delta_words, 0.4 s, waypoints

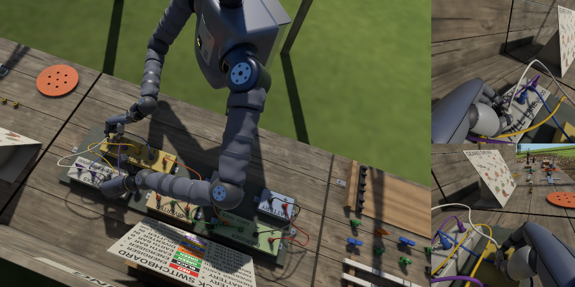R -346 1006 475, -27 73 -62, -94 -6 33, 0, tips 15 37 123, 16 59 126, 6 45 63, -10 43 56, -21 42 51. L -337 1005 310, -45 72 53, 76 0 66, 0, tips 18 -36 124, 16 -59 125, 7 -45 63, -10 -42 56, -22 -41 51. Base. Camera 1081, 8 90 43, 100 -9 0

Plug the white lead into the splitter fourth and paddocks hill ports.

R down 4 tipaway 0 close 1t504534482i508461478m500500500r500500500l500500500 L right 1 down 16 away 2 tipright 1 close 1t503461479i508538477m500500501r500500500l500500500 B500500500
